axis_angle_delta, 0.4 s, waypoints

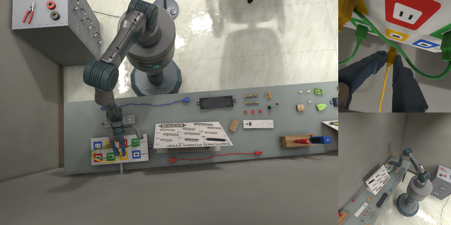R 701 -222 114, 91 1 -41, 0 100 2, 20. Base. Camera 652 56 1307, -14 2 -99, 11 99 1

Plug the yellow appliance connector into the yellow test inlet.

position: 0.4 0.0 -1.4; rotation: 0.04 -0.99 0.16 0.3; gripper: 1.0
base: 0.0 0.0 0.0
